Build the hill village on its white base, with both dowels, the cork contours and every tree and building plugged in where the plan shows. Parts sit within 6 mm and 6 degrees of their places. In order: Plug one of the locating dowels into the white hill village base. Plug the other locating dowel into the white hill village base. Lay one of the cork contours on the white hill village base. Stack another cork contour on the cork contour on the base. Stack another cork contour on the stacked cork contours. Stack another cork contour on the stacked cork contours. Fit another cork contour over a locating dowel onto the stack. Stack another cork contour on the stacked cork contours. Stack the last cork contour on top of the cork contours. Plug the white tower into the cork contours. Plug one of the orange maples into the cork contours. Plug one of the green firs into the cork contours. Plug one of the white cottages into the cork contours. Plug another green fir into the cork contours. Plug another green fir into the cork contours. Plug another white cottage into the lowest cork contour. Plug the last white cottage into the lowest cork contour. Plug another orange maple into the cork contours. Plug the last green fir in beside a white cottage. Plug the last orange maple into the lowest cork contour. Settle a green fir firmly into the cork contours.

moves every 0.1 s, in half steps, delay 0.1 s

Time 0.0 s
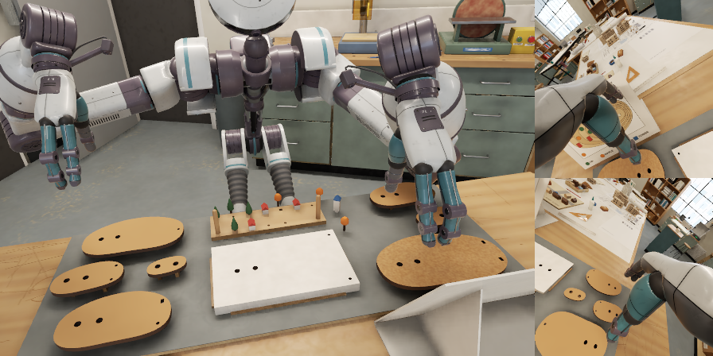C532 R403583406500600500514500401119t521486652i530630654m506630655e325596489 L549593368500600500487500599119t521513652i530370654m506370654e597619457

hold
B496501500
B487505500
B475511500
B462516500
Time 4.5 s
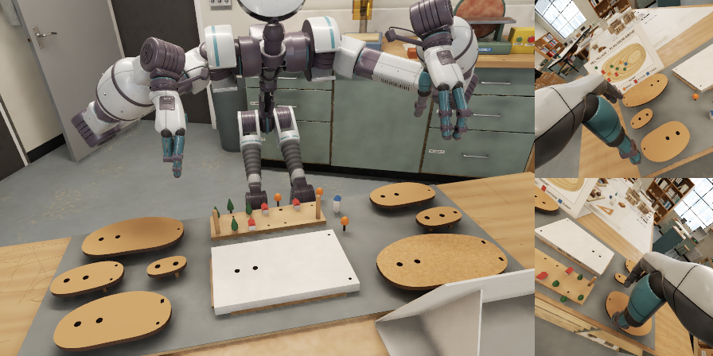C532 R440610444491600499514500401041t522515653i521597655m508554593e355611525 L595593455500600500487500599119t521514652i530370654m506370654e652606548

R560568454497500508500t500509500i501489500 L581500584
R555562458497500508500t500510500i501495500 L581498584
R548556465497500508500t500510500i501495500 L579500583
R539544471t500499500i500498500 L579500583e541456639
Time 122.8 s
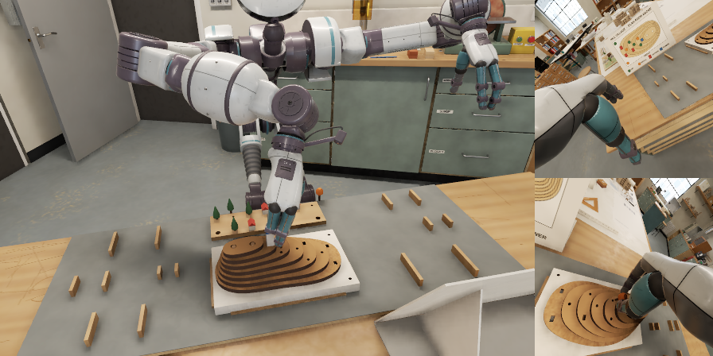C532 R499625394483598504477500403005t521540653i524575655m509555579e418553483 L634593494500600500487500599119t521514652i530370654m506370654e672573622

Rt503510498i501492498m500501499
R500504500
R500508500
R501512498502500501500
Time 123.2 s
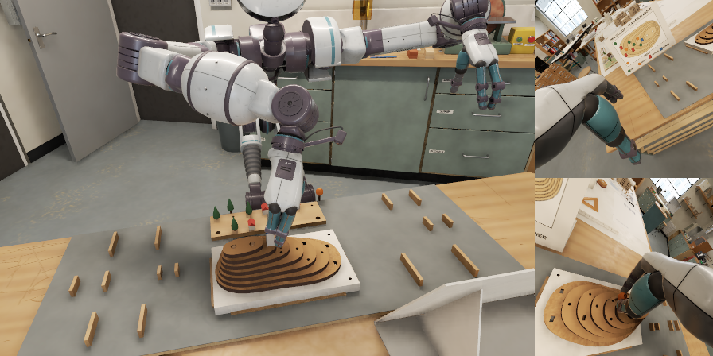C532 R499625394483598504477500403005t522541653i524576655m509556578e418553483 L634593494500600500487500599119t521514652i530370654m506370654e672573622

R501512498
R501512498
R500512500
R500510500
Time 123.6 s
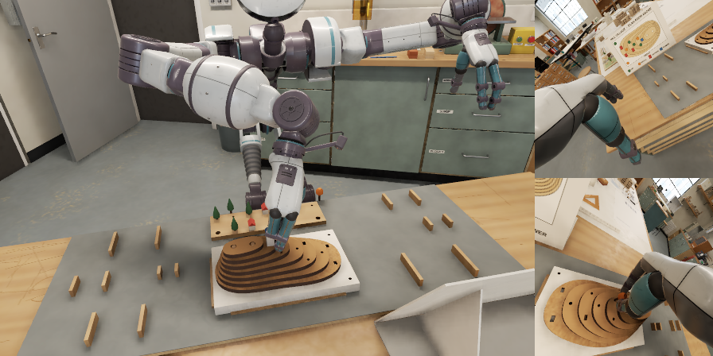C532 R499628394483598505477501403005t522541653i524576655m509556578e419554482 L634593494500600500487500599119t521514652i530370654m506370654e672573622

hold
Rt501508497
hold
hold
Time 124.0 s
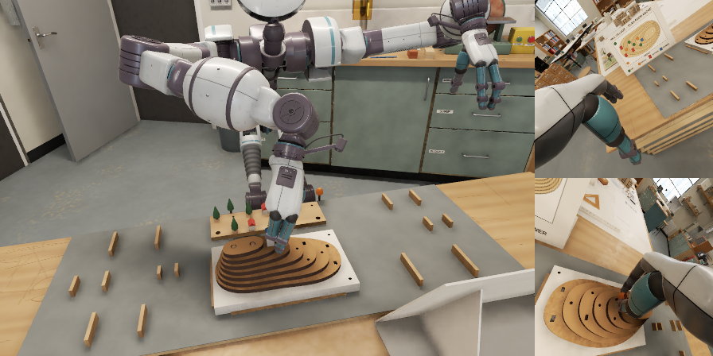C532 R499629394483598505477501403005t522541653i524576655m509556578e419555482 L634593494500600500487500599119t521514652i530370654m506370654e672573622

R500504500t501504499i501495499
R500506500t500500501i500501500
R500506500
R500504500t500499500
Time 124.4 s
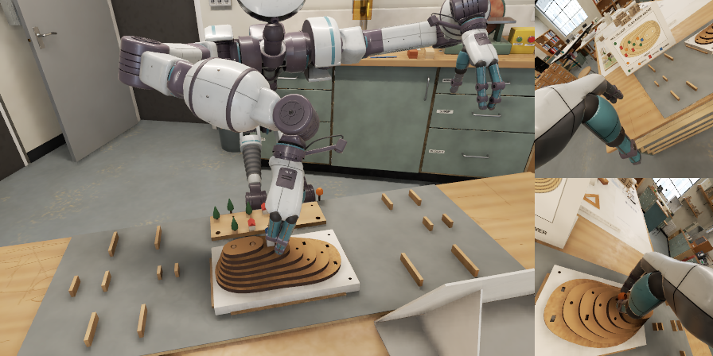C532 R499630394483598505477501403007t522539653i524577655m509556578e419555482 L634593494500600500487500599119t521514652i530370654m506370654e672573622

Ri500501500
R499502502t501499500
Rt500495500i499505500m500500501
Rt500495500m500499506
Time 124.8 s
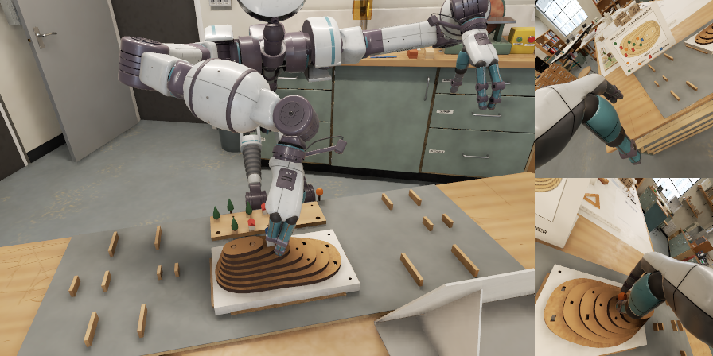C532 R499630394483598505477501403009t522538653i524579655m509556578e419556482 L634593494500600500487500599119t521514652i530370654m506370654e672573622

Rm500499507
Rm500500507
R500492500t500499500i500501500m500500503
R500476500t500498500i500501500m500500503
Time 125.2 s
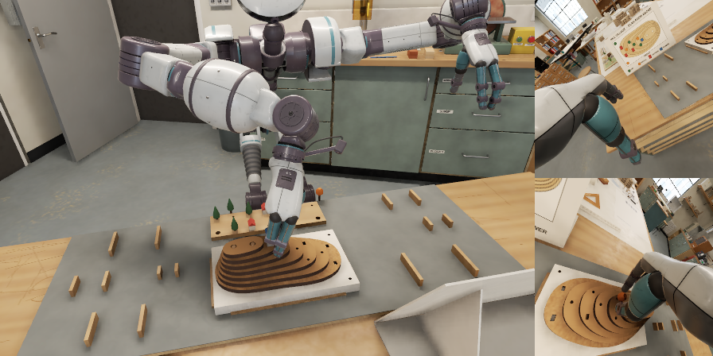C532 R499630394483598505477501403015t522534653i523583655m509555586e419556482 L634593494500600500487500599119t521514652i530370654m506370654e672573622

R499454502m500500503
R497434505500498500500
R485434519500492500500m500500503e468462519
R461460546500482500500m499500503e426470530
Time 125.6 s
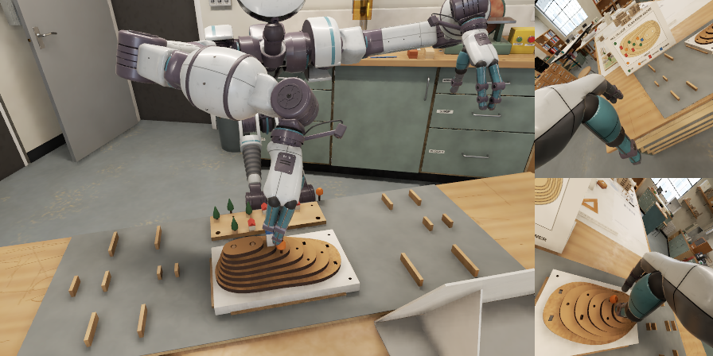C532 R499620395483598504478501402017t522532653i523584655m509555589e418552483 L635593494500600500487500599119t521514652i530370654m506370654e672573622

R441492566500474500500e394486539
R431518574500472500500m500500502
R435532574501472498500m500500502
R439544572501472498500
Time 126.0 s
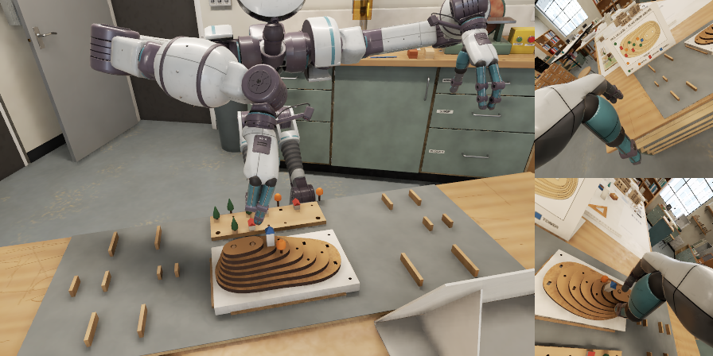C532 R487619408482598500496499400017t522532653i523584655m508555592e400548491 L634593494500600500487500599119t521514652i530370654m506370654e672573622

R440548570501472498500
R440552570503472499500
R443550565503474499500e416524552
R450546556503478499500e432524546
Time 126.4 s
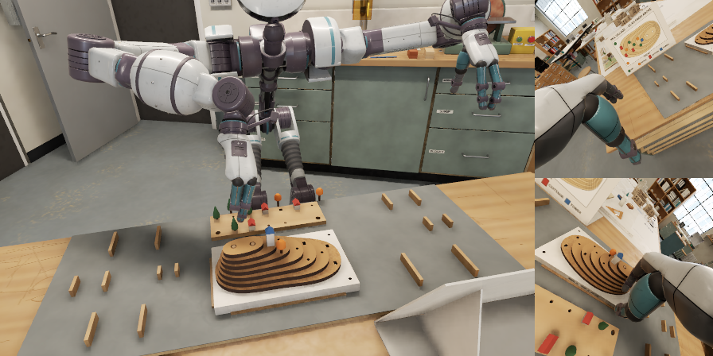C532 R475628423482598496516499401017t522532653i523584655m508555593e379554501 L634593494499600500487500599119t521514652i530370654m506370654e672573622

R462538545501484498500e444524539
R473532532501488498500
R484520520503492499500
R492510509502496501500
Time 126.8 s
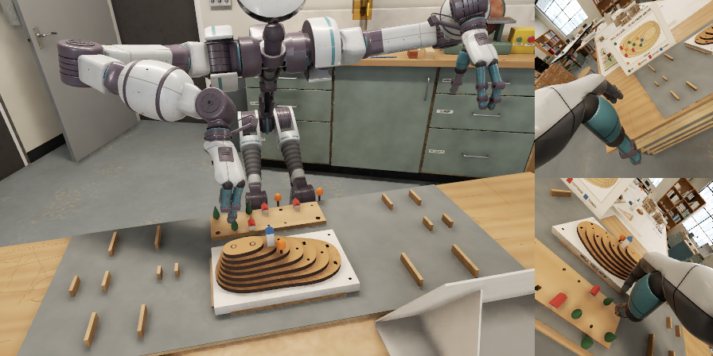C532 R468635431484598494528499404017t522532653i523584655m508555593e366559510 L634593494500600500487500599119t521514652i530370654m506370654e672573622

hold
hold
R508514503
R517530504
